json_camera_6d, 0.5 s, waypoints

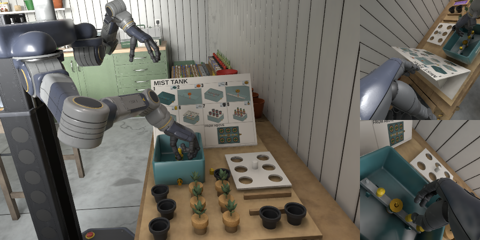R 14 122 986, 5 93 36, 98 -10 14, 20, tips 15 30 124, 24 65 125, 6 65 125, -10 40 66, -21 39 60. L -156 -256 1221, 7 93 36, -91 -9 40, 96, tips 15 12 123, 21 -106 124, 4 -106 125, -13 -107 122, -28 -104 102. Base. Camera 560, -6 -93 -37
{"right": {"position": [0.014, 0.122, 0.986], "rotation": [-0.166, -0.351, 0.921, 0.985, -0.103, 0.138], "gripper": 0.020, "thumb": [0.015, 0.030, 0.124], "index": [0.024, 0.065, 0.125], "middle": [0.006, 0.065, 0.125], "ring": [-0.010, 0.040, 0.066], "little": [-0.021, 0.039, 0.060]}, "left": {"position": [-0.156, -0.256, 1.221], "rotation": [-0.402, 0.358, -0.843, -0.913, -0.091, 0.397], "gripper": 0.096, "thumb": [0.015, 0.012, 0.123], "index": [0.021, -0.106, 0.124], "middle": [0.004, -0.106, 0.125], "ring": [-0.013, -0.107, 0.122], "little": [-0.028, -0.104, 0.102]}, "base": [0.000, 0.000, 0.000]}

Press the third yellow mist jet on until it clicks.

{"right": {"position": [-0.006, 0.135, 0.989], "rotation": [-0.164, -0.349, 0.923, 0.985, -0.117, 0.130], "gripper": 0.022, "thumb": [0.015, 0.028, 0.125], "index": [0.024, 0.065, 0.125], "middle": [0.006, 0.065, 0.125], "ring": [-0.010, 0.040, 0.066], "little": [-0.021, 0.039, 0.059]}, "left": {"position": [-0.155, -0.256, 1.220], "rotation": [-0.402, 0.357, -0.843, -0.914, -0.094, 0.396], "gripper": 0.096, "thumb": [0.015, 0.012, 0.123], "index": [0.021, -0.106, 0.124], "middle": [0.004, -0.106, 0.125], "ring": [-0.013, -0.107, 0.122], "little": [-0.028, -0.104, 0.102]}, "base": [0.000, 0.000, 0.000]}
